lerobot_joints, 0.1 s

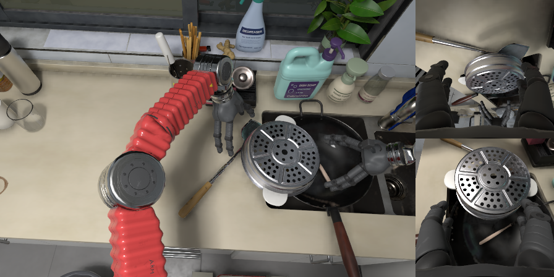R joints 103 57 -102 97 129 -52 30, 569 -173 899, 11 70 -70, 99 -11 4, 126, tips 18 -74 147, 18 74 147, -18 74 147, -18 -74 147. L joints 116 17 -122 54 -38 81 0, 644 111 924, -18 -33 -93, 90 -43 -2, 126, tips 18 74 147, 18 -74 147, -18 -74 147, -18 74 147. Torso joints 325. Camera 242 190 1661, 45 1 -89, 5 -100 2
{"right_j1.pos": 103.3, "right_j2.pos": 56.8, "right_j3.pos": -101.5, "right_j4.pos": 96.8, "right_j5.pos": 129.2, "right_j6.pos": -52.0, "right_j7.pos": 30.1, "right_grip.pos": 100, "right_thumb_x.pos": 18.4, "right_thumb_y.pos": -73.9, "right_thumb_z.pos": 146.7, "right_index_x.pos": 18.4, "right_index_y.pos": 73.7, "right_index_z.pos": 146.7, "right_middle_x.pos": -18.4, "right_middle_y.pos": 73.7, "right_middle_z.pos": 146.7, "right_ring_x.pos": -18.4, "right_ring_y.pos": -73.7, "right_ring_z.pos": 146.7, "left_j1.pos": 115.8, "left_j2.pos": 17.5, "left_j3.pos": -121.5, "left_j4.pos": 53.9, "left_j5.pos": -38.2, "left_j6.pos": 80.9, "left_j7.pos": 0.0, "left_grip.pos": 100, "left_thumb_x.pos": 18.4, "left_thumb_y.pos": 74.0, "left_thumb_z.pos": 146.6, "left_index_x.pos": 18.4, "left_index_y.pos": -74.1, "left_index_z.pos": 146.5, "left_middle_x.pos": -18.4, "left_middle_y.pos": -74.1, "left_middle_z.pos": 146.5, "left_ring_x.pos": -18.4, "left_ring_y.pos": 74.1, "left_ring_z.pos": 146.5, "t1.pos": 325.0}

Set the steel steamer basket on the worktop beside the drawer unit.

{"right_j1.pos": 101.2, "right_j2.pos": 60.0, "right_j3.pos": -102.2, "right_j4.pos": 99.7, "right_j5.pos": 129.1, "right_j6.pos": -45.8, "right_j7.pos": 35.6, "right_grip.pos": 100, "right_thumb_x.pos": 18.4, "right_thumb_y.pos": -73.8, "right_thumb_z.pos": 146.7, "right_index_x.pos": 18.4, "right_index_y.pos": 73.6, "right_index_z.pos": 146.7, "right_middle_x.pos": -18.4, "right_middle_y.pos": 73.6, "right_middle_z.pos": 146.7, "right_ring_x.pos": -18.4, "right_ring_y.pos": -73.6, "right_ring_z.pos": 146.7, "left_j1.pos": 113.5, "left_j2.pos": 15.3, "left_j3.pos": -121.3, "left_j4.pos": 51.0, "left_j5.pos": -36.8, "left_j6.pos": 79.2, "left_j7.pos": 4.6, "left_grip.pos": 100, "left_thumb_x.pos": 18.4, "left_thumb_y.pos": 74.0, "left_thumb_z.pos": 146.6, "left_index_x.pos": 18.4, "left_index_y.pos": -74.1, "left_index_z.pos": 146.5, "left_middle_x.pos": -18.4, "left_middle_y.pos": -74.1, "left_middle_z.pos": 146.5, "left_ring_x.pos": -18.4, "left_ring_y.pos": 74.1, "left_ring_z.pos": 146.5, "t1.pos": 325.0}
